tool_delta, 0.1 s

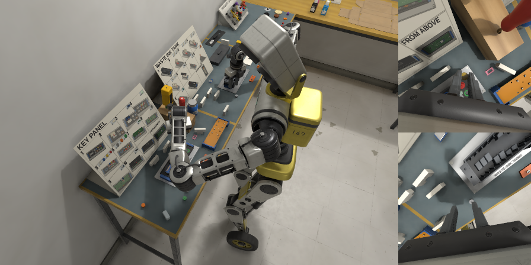R 208 1017 1148, 0 100 0, 80 0 60, 33. L -81 1031 806, -7 97 25, 96 0 27, 15. Base. Camera 1960, 1 78 62, 100 -2 0

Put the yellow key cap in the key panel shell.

R500518510499501505500 L478495493511502467494 B500500500
